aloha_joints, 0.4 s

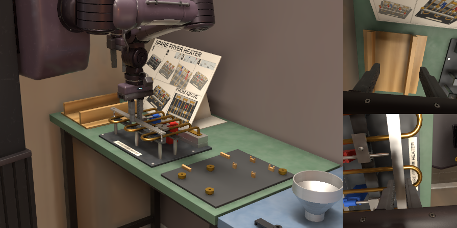R joints 86 17 -109 104 -72 -9 96, 380 -24 109, 0 0 -100, -99 17 0, 18. L joints 102 36 -119 71 -72 16 -65, 585 286 192, 0 0 -100, -17 -99 0, 70. Torso joints 793. Base. Camera -755 -1248 702, 69 65 -33, 68 -73 0
[1.772, 0.628, -2.076, 1.231, -1.254, 0.278, -1.133, 0.63, 1.499, 0.295, -1.899, 1.811, -1.249, -0.153, 1.674, 0.16, 0.793, 0.000, 0.000, 0.000]

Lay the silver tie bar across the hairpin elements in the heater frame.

[1.772, 0.628, -2.076, 1.232, -1.254, 0.277, -1.133, 0.63, 1.472, 0.290, -1.916, 1.786, -1.228, -0.174, 1.661, 0.00, 0.793, 0.000, 0.000, 0.000]
